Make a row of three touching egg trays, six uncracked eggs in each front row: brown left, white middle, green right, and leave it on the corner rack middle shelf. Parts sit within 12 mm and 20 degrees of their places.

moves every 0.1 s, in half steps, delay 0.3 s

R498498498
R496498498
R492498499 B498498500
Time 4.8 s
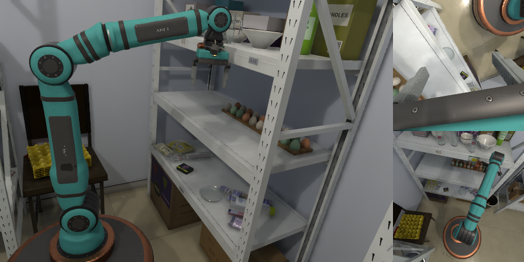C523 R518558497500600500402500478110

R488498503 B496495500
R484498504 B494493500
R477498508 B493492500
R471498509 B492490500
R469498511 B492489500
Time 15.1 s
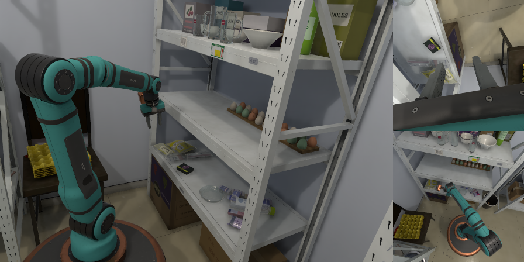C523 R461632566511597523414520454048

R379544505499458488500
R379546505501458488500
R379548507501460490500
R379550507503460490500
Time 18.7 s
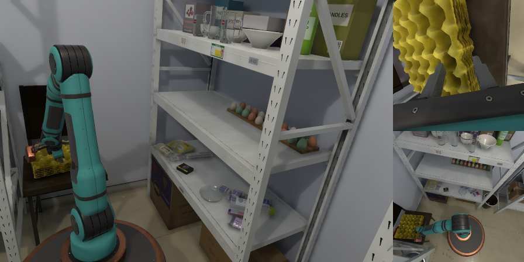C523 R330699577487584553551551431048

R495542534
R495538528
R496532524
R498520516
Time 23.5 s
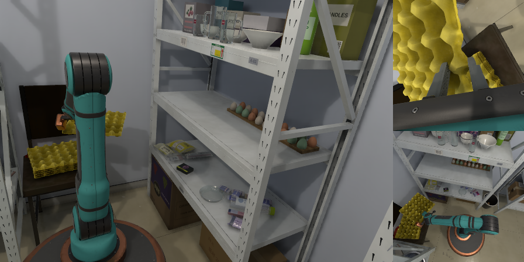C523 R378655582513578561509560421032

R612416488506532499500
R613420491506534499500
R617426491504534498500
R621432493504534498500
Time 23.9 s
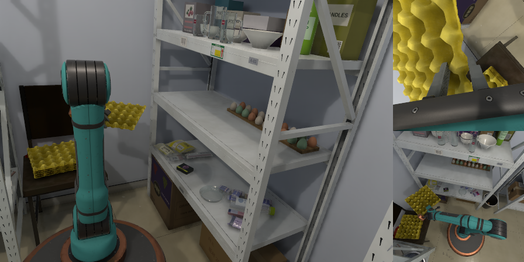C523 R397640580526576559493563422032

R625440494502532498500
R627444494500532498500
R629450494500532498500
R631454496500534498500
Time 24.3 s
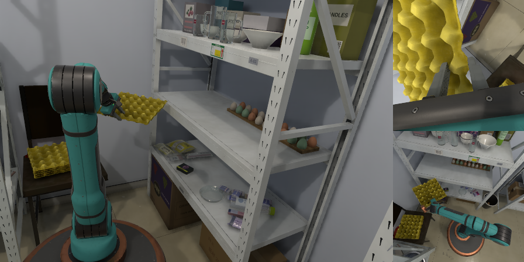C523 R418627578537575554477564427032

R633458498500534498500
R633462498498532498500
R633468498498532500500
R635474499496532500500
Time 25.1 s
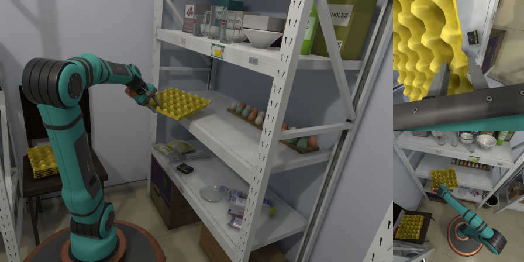C523 R465612577555577534449562441032

R632506506493530507500
R626512508493530509500
R604512508493524507500
R578510505495518506500
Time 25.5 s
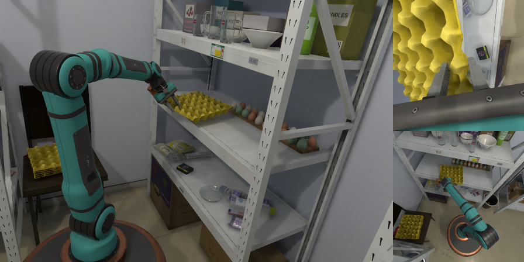C523 R490611578557580520436558450032

R544504502
R518500500498504500500
hold
hold
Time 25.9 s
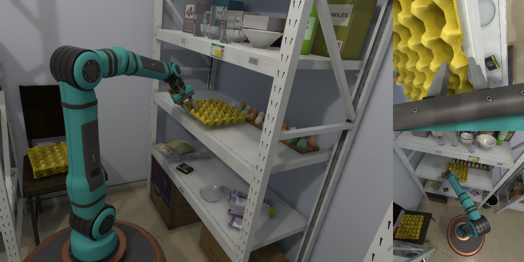C523 R508613579554583508426552458032

hold
hold
hold
hold
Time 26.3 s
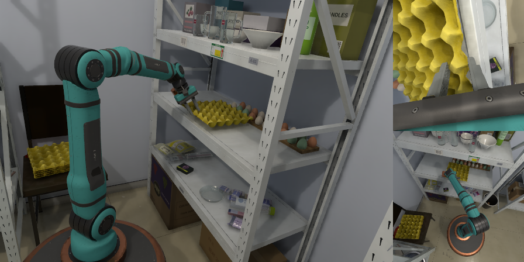C523 R512613580554584505424551459032

R496496498
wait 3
R502508498
R506520501
R508528501
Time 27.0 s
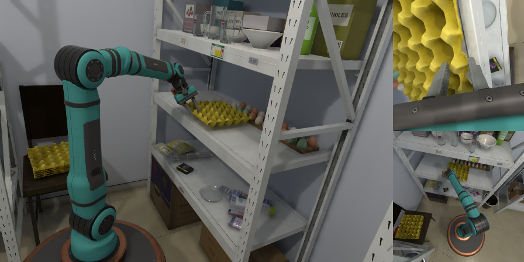C523 R511613580554584505424551459032

R506524503
R504514500
R500506498500500500514
R500500498
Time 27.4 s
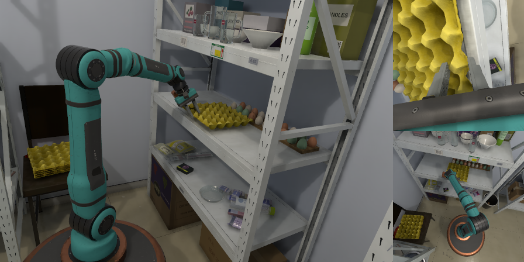C523 R513617580554584505424551459032

hold
hold
hold
hold
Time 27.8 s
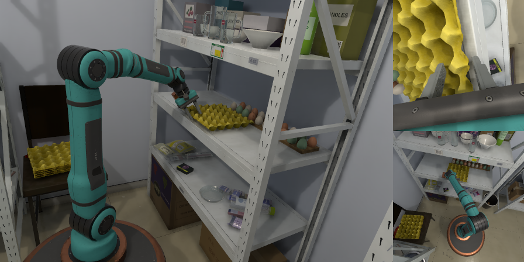C523 R513619580554584505424551459046

R486478497
R472458495
R456442494
R444444495502498500500
R422478499502490500500
R400516501500482498500
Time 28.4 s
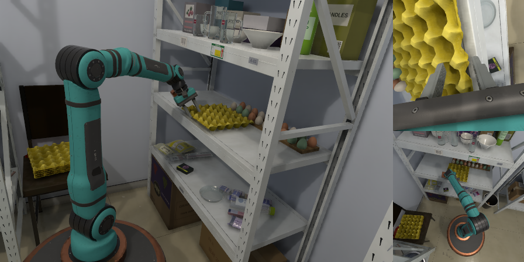C523 R510615580554584505424551459046

R385544503500476498500
R383552503500474500500
R383554503502472500500
R383556503502472500500
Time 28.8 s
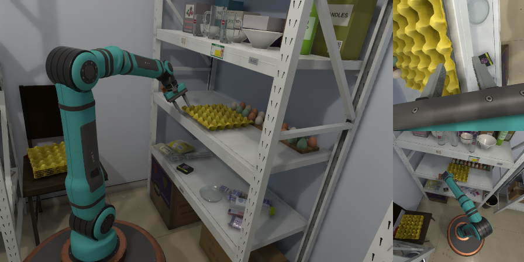C523 R495613580554583509428552454046

R383556505502470500500
R383558505500470502500
R383558505500470502500
R383560505500470502500
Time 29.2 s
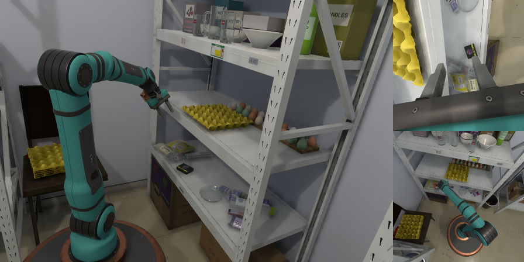C523 R474623581553583519438553443046

R383562505500468502500
R385562505500466502500
R385562505500464502500
R385562505500464502500
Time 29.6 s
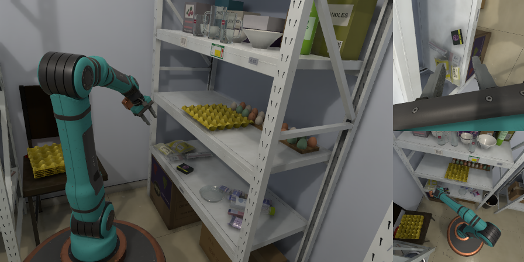C523 R453634582548583529450553432046

R385564505500464502500
R385566503500464502500
R385566503500464502500
R383566501500464504500
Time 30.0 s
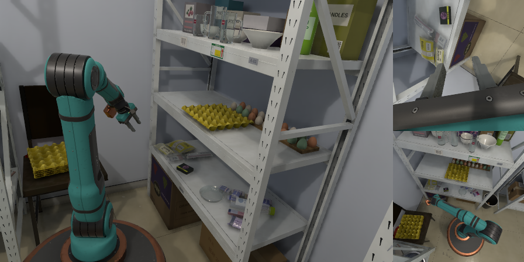C523 R432645583541583538466553422046

R383566501500464504500
R383564501500464502500
R386566499500464502500
R386566499500464502500
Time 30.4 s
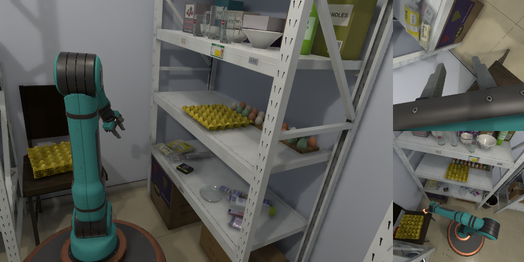C523 R411657584531583546484552416046

R384566497500464502500
R384566495498464502500
R384564495498464502500
R384566495500464502500
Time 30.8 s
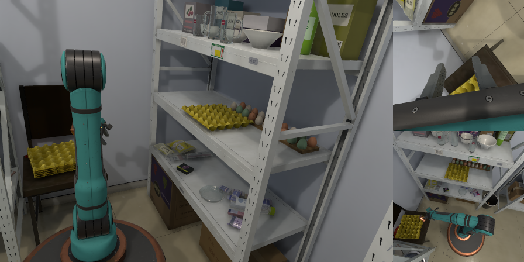C523 R390669584520583552502552415046

R384566493500464502500
R384566493500466502500
R384564491498466502500
R383564489498466502500
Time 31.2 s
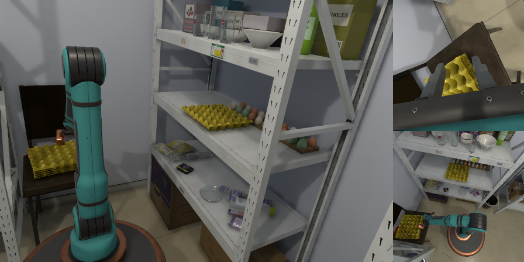C523 R369681583509583555521552417046

R383560487500466502500
R387554485500466502500
R407544487500472502500
R430530491500480502500
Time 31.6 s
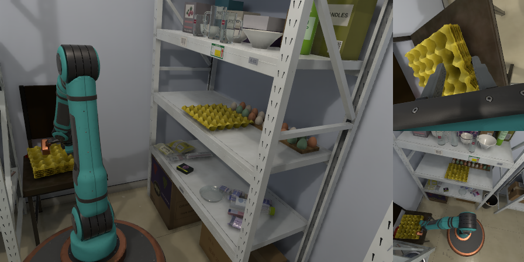C523 R348693581497584554538551423046

R460516496500488502500
hold
hold
hold
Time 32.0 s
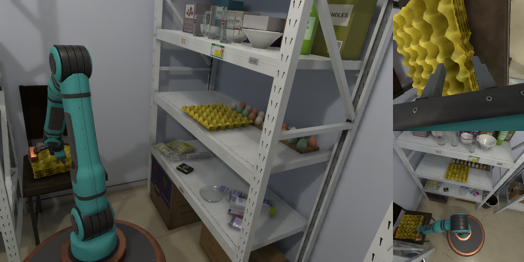C523 R332701579488584553550552430046

hold
R502498498
R502506504
R499522514
R496538524
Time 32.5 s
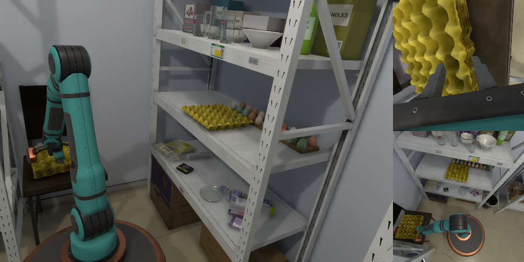C523 R330702579487584553551552431046

R493544528
R496540526
R496536524
R498526518
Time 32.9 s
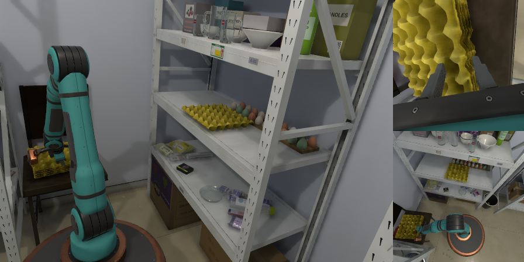C523 R330706582487584553551552431046

R499514510500500500500
hold
hold
R500496498500500500497
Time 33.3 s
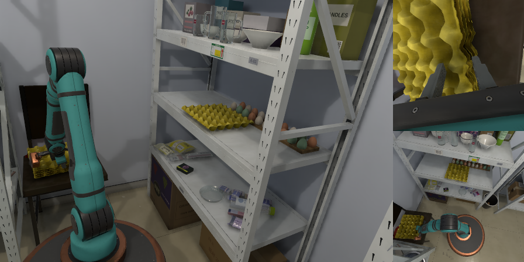C523 R329713586487584553551551431046

hold
R500496500500500500497
hold
R502498500500500500497
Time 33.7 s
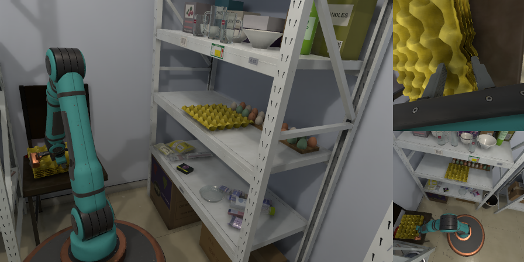C523 R329713586487584553551551431043

hold
R502498498500500500497
hold
R502498498500500500497
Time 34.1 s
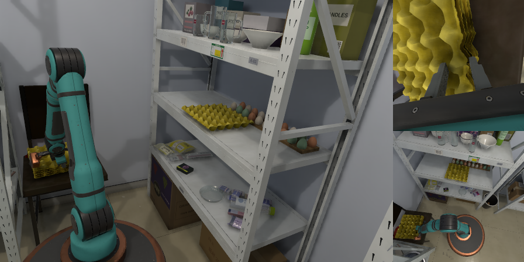C523 R329713586487584553551551431037

hold
R502498500500500500497
hold
hold
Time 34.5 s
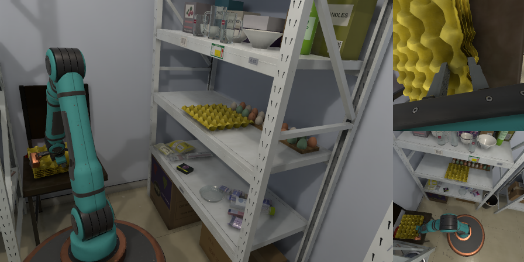C523 R329713586487584553551551431032

hold
hold
hold
R504498500
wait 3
R502482498
R502466498
R500444498
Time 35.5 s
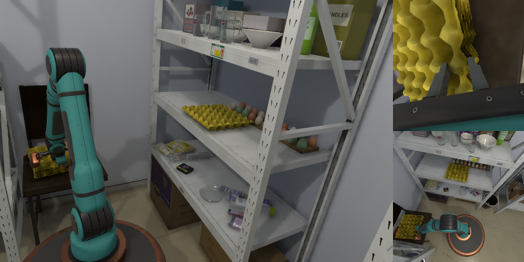C523 R329713587487584553551551431032

R500434498
R500436500
R502452500502500502500
R502472500
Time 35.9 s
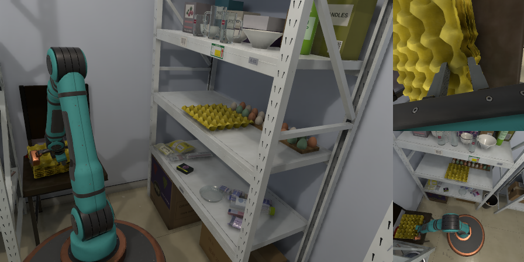C523 R329709586487584552551551431032

hold
hold
hold
R518478504502506500500
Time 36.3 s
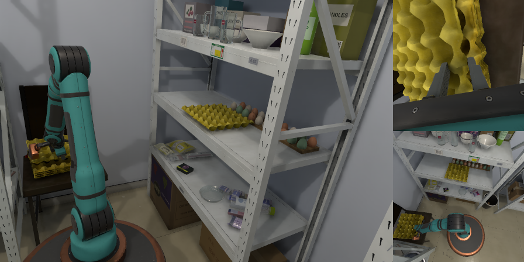C523 R329700586487584553551551431032

R535456509504514502500
R559428514506524503500
R577412517506532503500
R586402520506536503500
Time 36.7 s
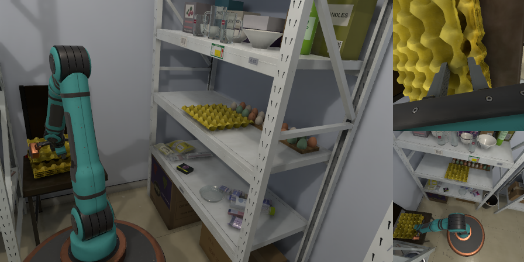C523 R331698587488584553549552430032

R590398523508536503500
R590398523508536503500
R592400523508538503500
R592400523508538503500
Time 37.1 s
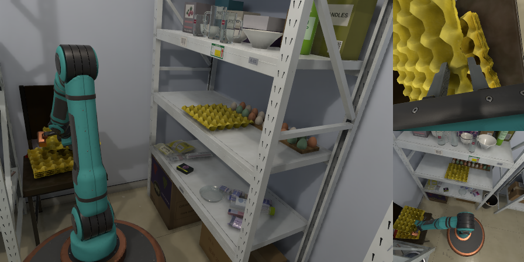C523 R344682590497582557534555423032

R592400523508540501500
R592400523508540499500
R592400525508540499500
R594404525508540499500
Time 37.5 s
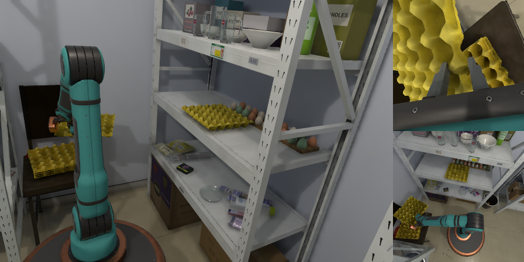C523 R361665595510579560514559420032

R596402525508540499500
R596406525506542499500
R598408529506542497500
R599412533506542497500
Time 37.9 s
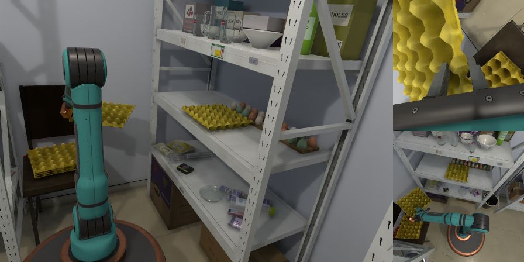C523 R377647599525577559494562422032

R603418540504540496500
R604426544502538498500
R606434550502538498500
R607442554502536498500
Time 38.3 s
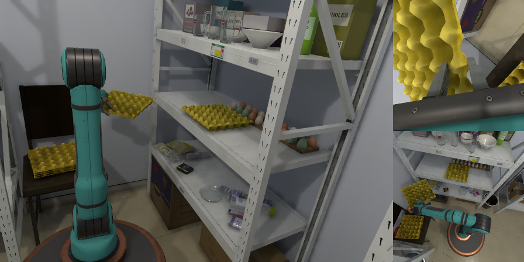C523 R395631605540575553474564428032

R607448560500534498500
R609454562498532500500
R606462566498530500500
R608466568498528500500
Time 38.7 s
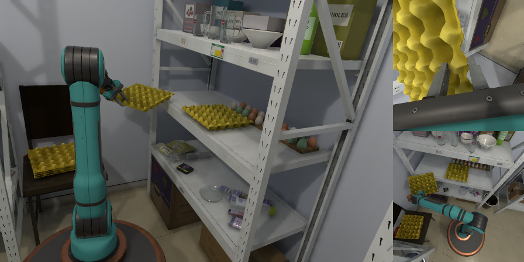C523 R414620614551575542458564436032

R606470570498528500500
R608476570498526502500
R608484568496526504500
R610492565495524506500
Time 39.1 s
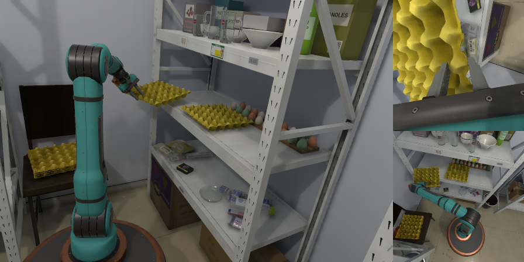C523 R433613626557577530446562443032

R611500563495524506500
R611506559495524508500
R608510552493522507500
R589510540495518508500
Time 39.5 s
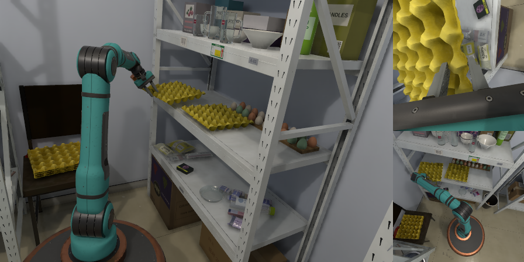C523 R453611639558580518435558451032

R566508528495514506500
R533502513
R514498503
hold
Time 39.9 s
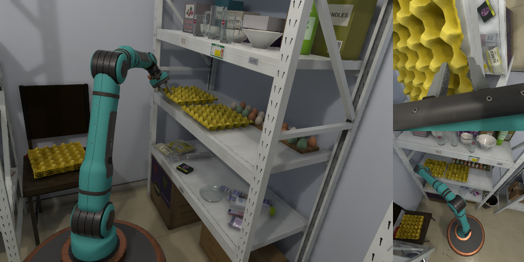C523 R471613648554584507425552458032

hold
hold
hold
hold
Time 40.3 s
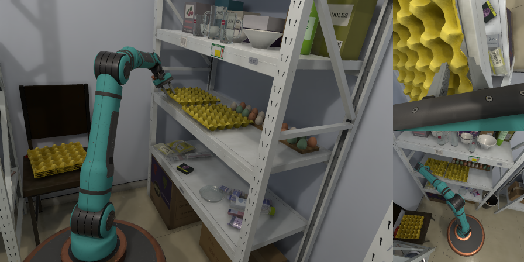C523 R474614649554584505424551460032

R496496498
R494494497
hold
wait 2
R504510496
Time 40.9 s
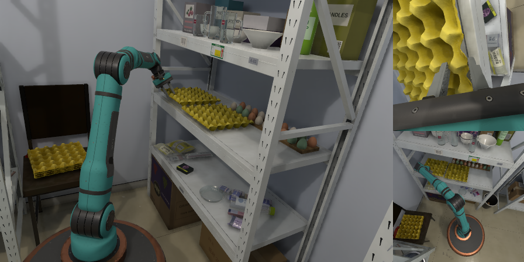C523 R474614649554584505424551460032

R509522495
R513528493
R513522491
R509512489
R507504489
